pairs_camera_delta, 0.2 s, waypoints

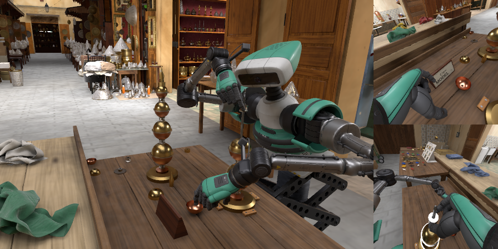R 189 -62 946, 47 87 13, -26 28 -93, 12, tips 15 27 124, 15 62 126, 7 45 63, -10 42 56, -22 42 51. L 74 234 850, -5 75 66, 100 0 8, 50, tips 15 -2 125, 15 -91 126, 7 -44 74, -10 -40 66, -21 -39 59. Base. Camera 578, 2 -96 -29

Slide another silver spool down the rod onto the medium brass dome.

R: position x=-2 y=+77 z=+24 rotation rx=-0.9 ry=+0.3 rz=+0.3 grip=-12 thumb thumb_x=+1 thumb_y=+11 thumb_z=-3 index index_x=+2 index_y=-11 index_z=-3 middle middle_x=+0 middle_y=+0 middle_z=+0 ring ring_x=+0 ring_y=+0 ring_z=+0 little little_x=+1 little_y=-2 little_z=+2 | L: position x=+0 y=+0 z=+0 rotation rx=+0.1 ry=+0.3 rz=+0.2 grip=-1 thumb thumb_x=+0 thumb_y=+0 thumb_z=+0 index index_x=-1 index_y=-1 index_z=+0 middle middle_x=+0 middle_y=+0 middle_z=+0 ring ring_x=+0 ring_y=+0 ring_z=+0 little little_x=+0 little_y=+0 little_z=+0 | base forward=+0 left=+0 turn_left=+0.0
